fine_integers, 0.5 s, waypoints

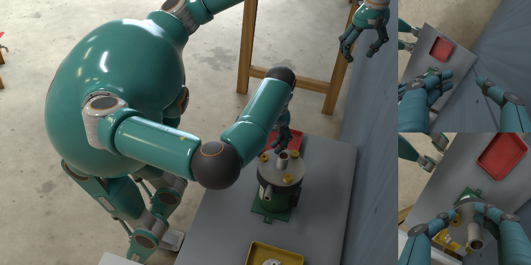R 433 -44 190, 0 0 -100, 75 66 0, 32, tips 0 -25 146, 12 24 146, -12 23 146. L 600 202 373, 0 0 -100, 87 50 0, 41, tips 0 30 145, 12 -29 146, -12 -29 146. Base. Camera 521 -858 1098, -22 65 -73, 94 34 1
43325,-4407,19048,13013,28560,-47,3162,0,-2517,14553,1151,2363,14647,-1152,2345,14645,59959,20195,37349,15778,27154,41,4146,0,2974,14539,1151,-2882,14615,-1152,-2881,14615,0,0,0

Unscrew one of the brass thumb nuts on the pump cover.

43047,-5300,19069,-3954,31133,-30,2114,0,-2289,14518,1152,2389,14663,-1151,2389,14663,59995,20122,37399,15776,27149,46,4167,0,2974,14514,1152,-2899,14611,-1151,-2898,14611,4,-27,-6
